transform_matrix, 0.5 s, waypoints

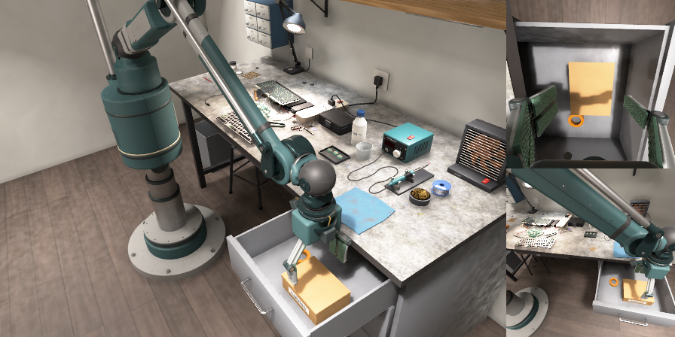R 141 -1073 731, 0 0 -100, -100 0 0, 142. Camera -294 -1604 1543, 38 73 -57, 86 -51 -9
matrix: 0.002 -1.000 0.003 0.141 -1.000 -0.002 0.004 -1.073 -0.004 -0.003 -1.000 0.731; gripper: 0.142

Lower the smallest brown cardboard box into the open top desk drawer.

matrix: 0.001 -1.000 0.002 0.141 -1.000 -0.001 0.006 -1.073 -0.005 -0.002 -1.000 0.795
